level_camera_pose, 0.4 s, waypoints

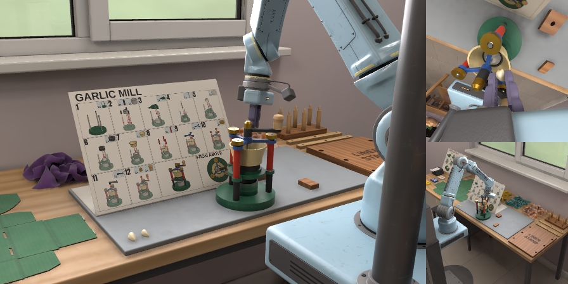R 101 295 1129, -9 98 -19, 44 21 87, 12. Base. Camera 1252, 0 29 96, 100 -1 0
R525574532491598481544521587012 B500500500

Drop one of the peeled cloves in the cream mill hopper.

R525579531491598481544521587010
